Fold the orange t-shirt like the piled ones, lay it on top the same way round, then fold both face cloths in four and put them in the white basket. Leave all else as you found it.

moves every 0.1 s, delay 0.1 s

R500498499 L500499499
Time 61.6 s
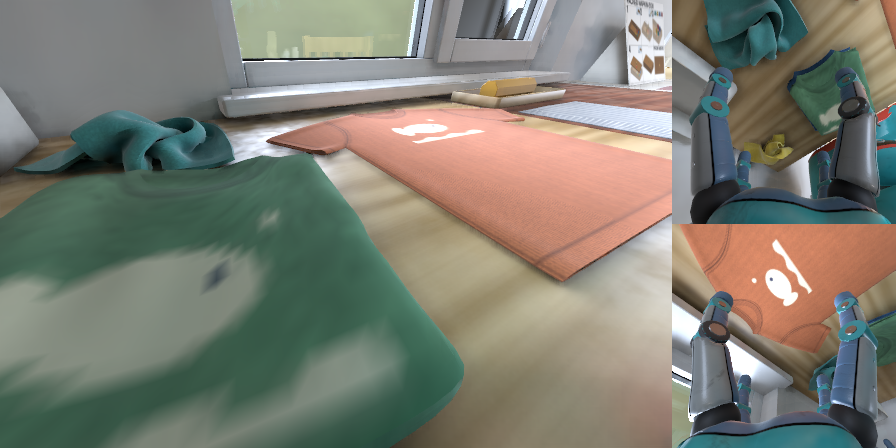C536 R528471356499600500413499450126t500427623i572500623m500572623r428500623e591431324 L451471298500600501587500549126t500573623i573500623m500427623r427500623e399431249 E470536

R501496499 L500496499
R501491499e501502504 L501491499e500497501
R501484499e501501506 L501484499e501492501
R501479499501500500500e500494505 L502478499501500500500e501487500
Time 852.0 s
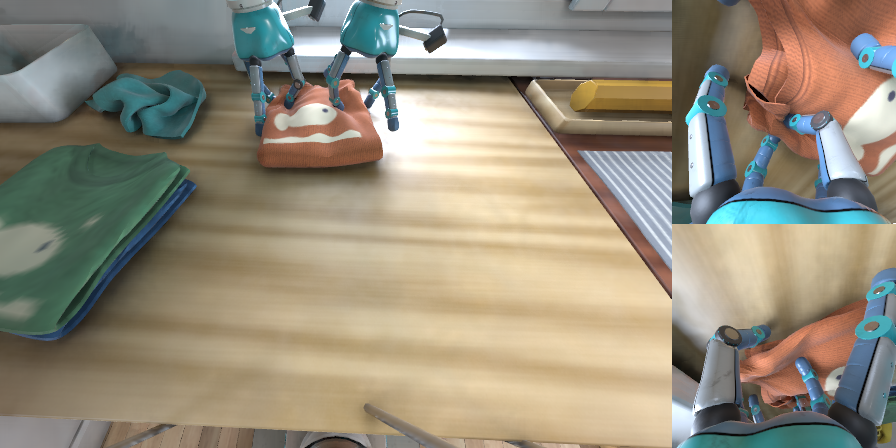C556 R509556350483598491415481450043t500472623i596500608m500529623r407500611e561490298 L478556351513599496594486470002t500509620i576500622m500494620r419500620e423483302 E500556

R499502499
Rt500499501
R499501499
Rt500498501
hold
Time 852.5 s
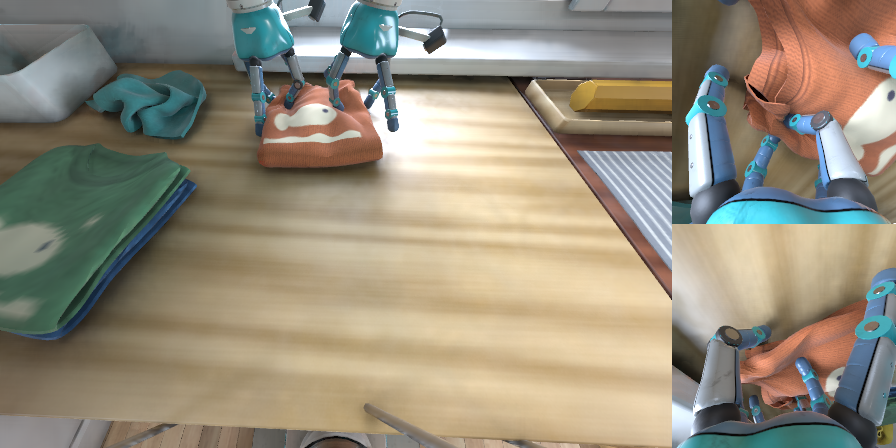C556 R509556350484598491415481450043t500472623i596500608m500529623r406500611e561490298 L478556351513599496594486470002t500509620i576500622m500494620r419500620e423483302 E500556

hold
Rt500501500m500497499
R498501498t500507498i497500502m500488496r499500499
Rt500513495i495500504m500481492r502500501
R498500498t500519491i495500504m500474487r504500503
R499499499t500513495i495500504m500482492r505500504
R498499498t500512495i495500504m500484492r503500502
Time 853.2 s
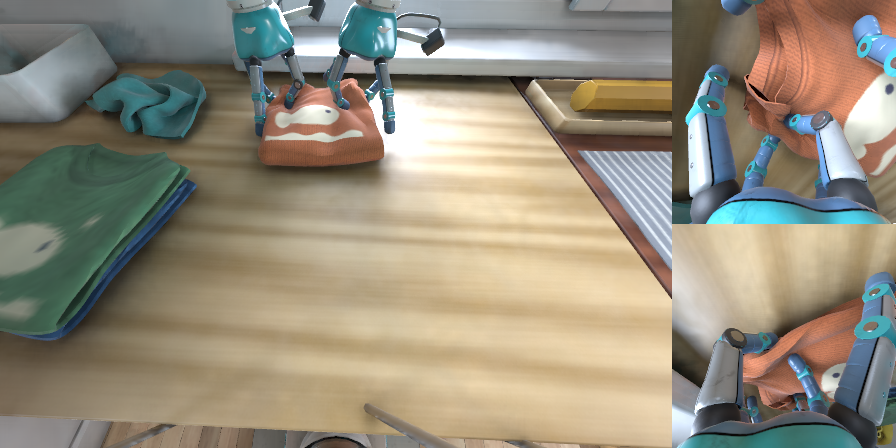C556 R508557349484598491415481450013t500485618i592500611m500512616r411500614e561490298 L478556351513599496594486470002t500509620i576500622m500494620r419500620e423483302 E500556

R498500498t500508497i494500504m500489496r502500501
R498501498t500507498i494500504m500491497
R498502499t500508497i494500504r503500502
R498501499t500507498i494500503m500494499r505500503
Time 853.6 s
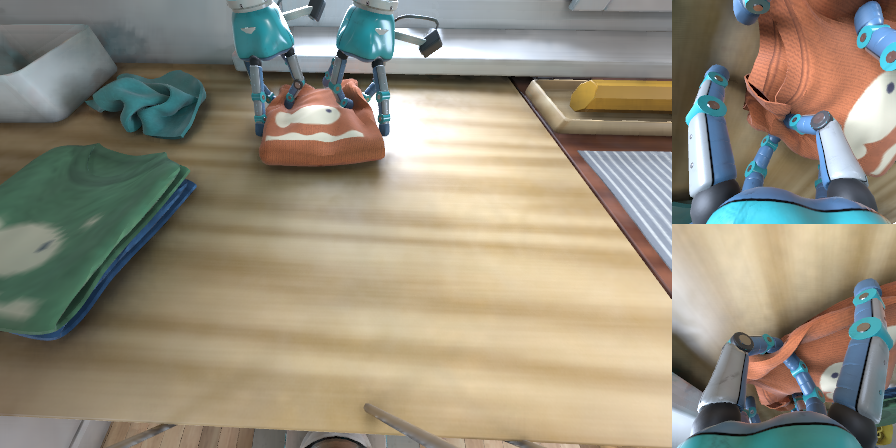C556 R508557349483598491415481450002t500489618i586500616m500505615r415500617e560490298 L478556351513599496594486470002t500509620i576500622m500494620r419500620e423483302 E500556

R498500498t500506499i497500501m500496500r503500502
Rt500502500i505500497m500502503r496500497
R499501498t500499501i513500492m500507505r488500491
R498501498t500497502m500509506r488500491
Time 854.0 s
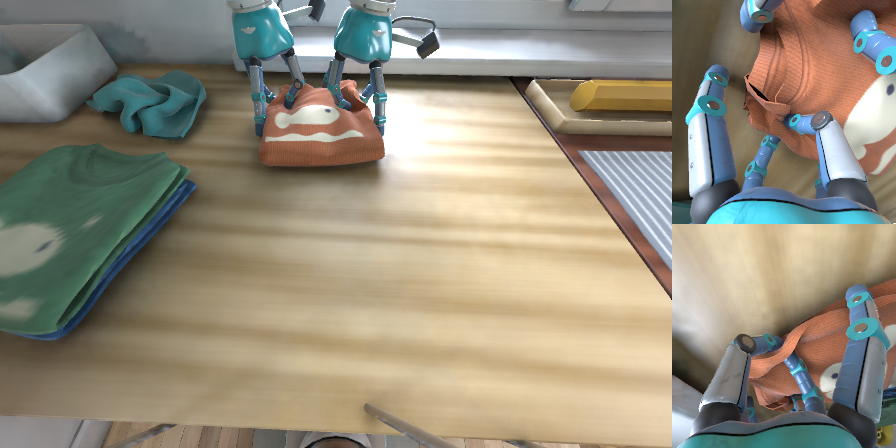C556 R507557349483598491415481450002t500489621i582500618m500505617r417500619e560491298 L478556351513599496594486470002t500509620i576500622m500494620r419500620e423483302 E500556

Rt500503500i508500494m500505503r491500493
R498502498t500508497i501500499m500497499r499500499
R498502498t500514493i498500502m500488493r505500504
R498501497t500518488i495500504m500481486
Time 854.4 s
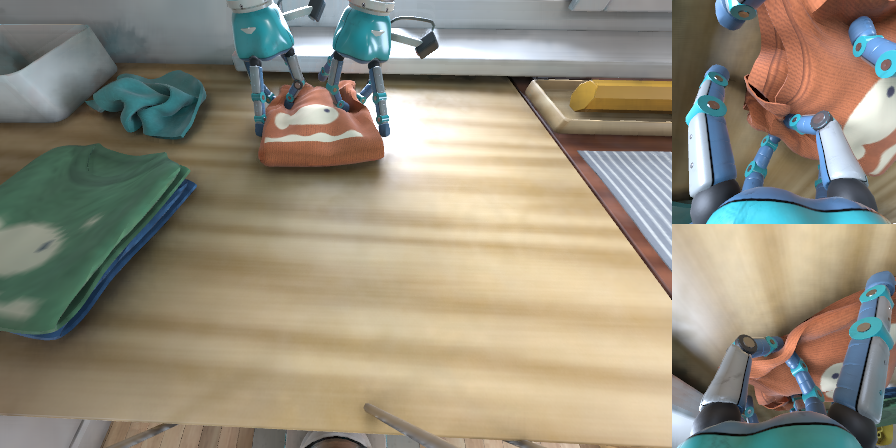C556 R506557348483598491415481450002t500491621i594500611m500507618r406500610e560491298 L478556351513599496594486470002t500509620i576500622m500494620r419500620e423483302 E500556

R498500497t500518488i495500504r505500504
R498501498i495500504m500480486r506500504
R498501498i494500504r506500504
Ri496500503r506500504
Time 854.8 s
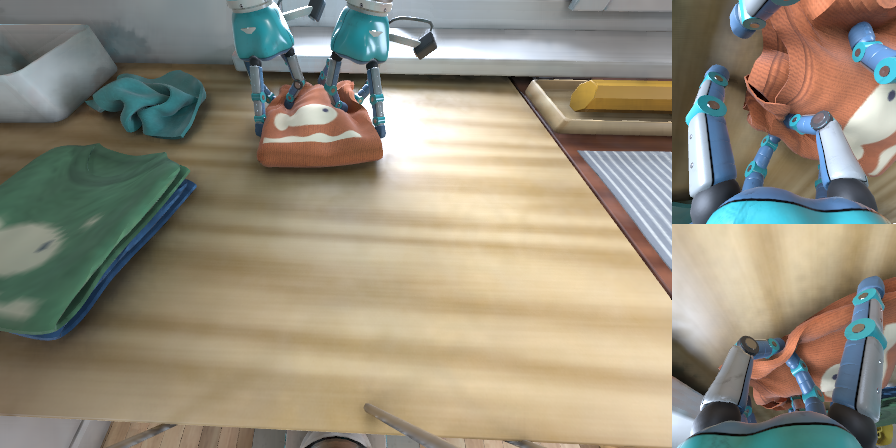C556 R506557348484598491415481450001t500492621i589500615m500507618r413500615e559491298 L478556351513599496594486470002t500509620i576500622m500494620r419500620e423483302 E500556

R498501498r506500503
Ri498500501r505500503
Ri499500500r504500502 Lr497500498
Rr504500502
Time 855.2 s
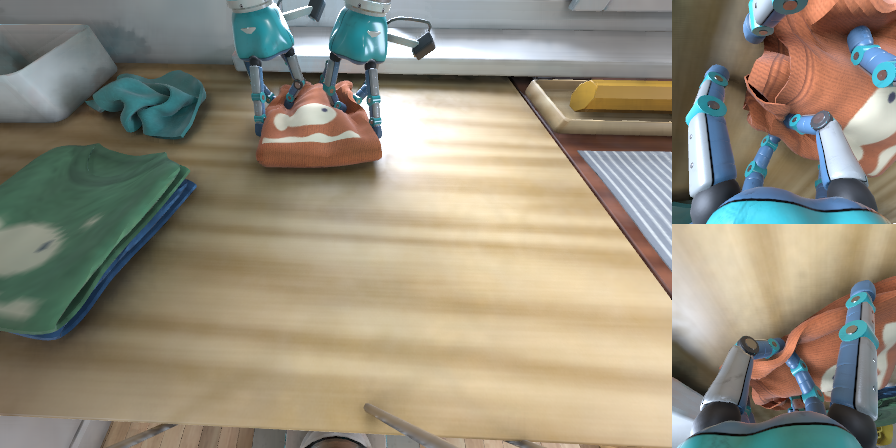C556 R505557348484598491415481450001t500492621i585500618m500506618r420500620e559491298 L478556351513599496594486470002t500509620i576500622m500494620r419500620e423483302 E500556

Ri497500502r502500501
Ri495500503r502500501
Rr502500501
Ri498500501
Ri499500500r501500500
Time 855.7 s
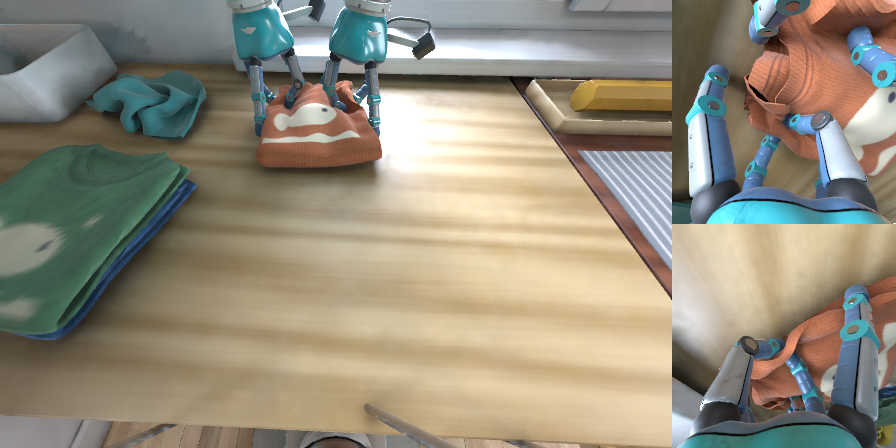C556 R505557348484598491415481450001t500492621i580500620m500506618r424500622e559491298 L478556351513599496594486470002t500509620i576500622m500494620r419500620e423483302 E500556

Ri499500500
Ri498500501
R500500498i497500501
R500498498 L501498499
R500496498501500500500 L501495499501500500500
R500493498 L501493498502500500500
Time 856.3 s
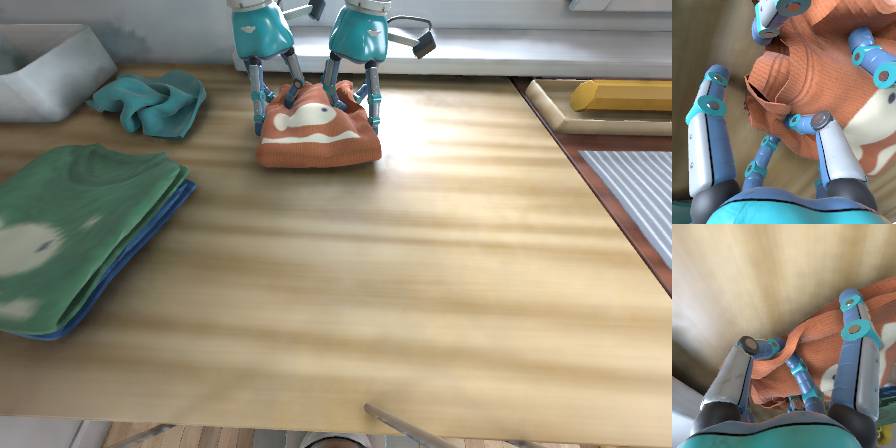C556 R505557347484598491415481450001t500492621i576500622m500506618r424500622e560491298 L478555350513599496594486470002t500509620i576500622m500494620r418500620e423483302 E500556

R501490498502500500500 L500491498502500499500
R500488498502500500500 L500488498502500499500
R501487498503500500500 L500487498503500500500
R501487498503500500500 L500487498503500500500
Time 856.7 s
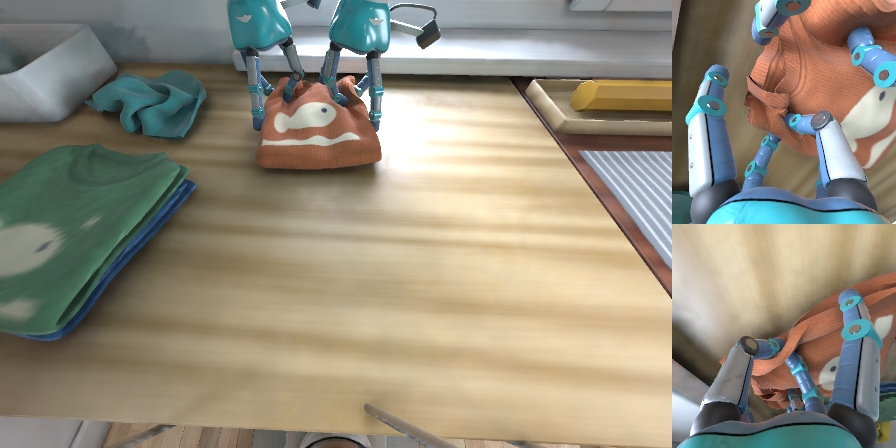C556 R505553347484598494415483450001t500492621i576500622m500506618r424500622e563490298 L478552350514599500594487469002t500509620i576500622m500494620r418500620e420481302 E500556

R501487498502500500500 L500487498502500500500
R500487498502500500500 L500487499502500500500
R500488498502500500500 L500489499503500500500
R501489498502500500500 L500490498
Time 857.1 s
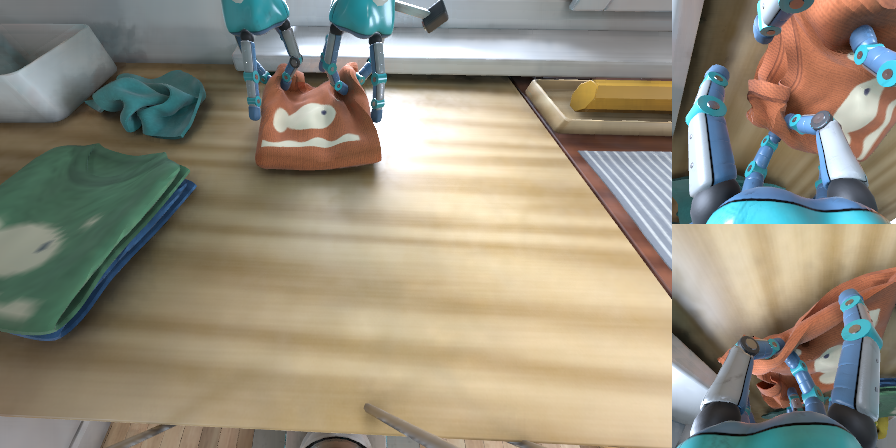C556 R505548346484599497415485449001t500492621i576500622m500506618r424500622e567488299 L478547350514599503594488469002t500509620i576500622m500494620r418500620e417477302 E500556

R501490498502500500500 L500491498501500500500
R500492499 L500493499501500500500
R500495499501500500500 L500495499
L500497499501500500500
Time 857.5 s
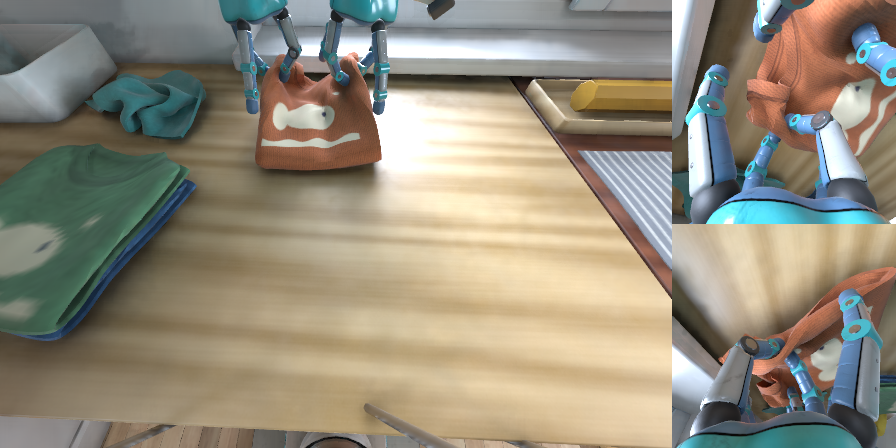C556 R506545346484599500415486449001t500492621i576500622m500506618r424500622e569487299 L478544349514599505594489469002t500509620i576500622m500494620r418500619e416475302 E500556

hold
hold
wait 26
R500496498501500500500 L500496498501500500500
R500493497503500500500 L500493496502500500500
